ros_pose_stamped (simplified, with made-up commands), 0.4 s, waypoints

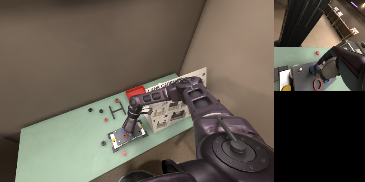R 356 -120 72, 0 0 -100, -64 77 0, 7, tips 12 25 104, 13 52 105, 5 37 54, -8 35 48, -18 35 43. Base. Camera 119 -36 759, 56 -27 -78, -44 -90 0
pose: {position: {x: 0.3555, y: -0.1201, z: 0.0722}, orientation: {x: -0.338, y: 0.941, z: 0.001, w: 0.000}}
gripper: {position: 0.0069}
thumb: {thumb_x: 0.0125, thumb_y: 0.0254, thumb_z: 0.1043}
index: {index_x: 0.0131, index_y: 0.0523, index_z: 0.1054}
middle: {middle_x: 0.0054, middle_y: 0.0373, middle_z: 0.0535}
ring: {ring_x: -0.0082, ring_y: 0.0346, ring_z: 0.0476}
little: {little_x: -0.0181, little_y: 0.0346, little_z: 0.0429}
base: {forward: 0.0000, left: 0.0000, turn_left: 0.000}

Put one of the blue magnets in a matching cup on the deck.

pose: {position: {x: 0.3564, y: -0.1189, z: 0.0700}, orientation: {x: -0.338, y: 0.941, z: 0.000, w: 0.001}}
gripper: {position: 0.0000}
thumb: {thumb_x: 0.0136, thumb_y: 0.0375, thumb_z: 0.1013}
index: {index_x: 0.0146, index_y: 0.0402, index_z: 0.1015}
middle: {middle_x: 0.0054, middle_y: 0.0381, middle_z: 0.0530}
ring: {ring_x: -0.0090, ring_y: 0.0353, ring_z: 0.0471}
little: {little_x: -0.0179, little_y: 0.0347, little_z: 0.0427}
base: {forward: 0.0001, left: 0.0001, turn_left: 0.000}
